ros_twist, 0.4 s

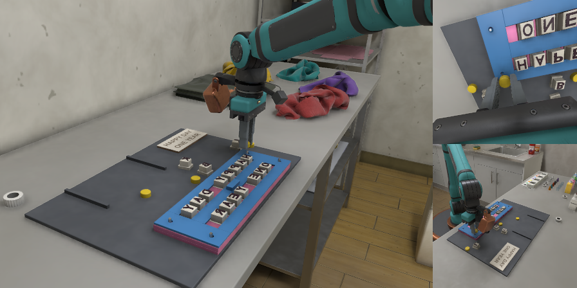R 632 -199 60, 0 0 -100, -22 97 0, 21. Camera 117 527 437, 59 -70 -40, -75 -66 4

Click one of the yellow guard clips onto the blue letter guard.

twist: {linear: {x: -0.001, y: -0.001, z: -0.013}, angular: {x: 0.00, y: 0.00, z: 0.00}}
gripper: {position: 0.000}
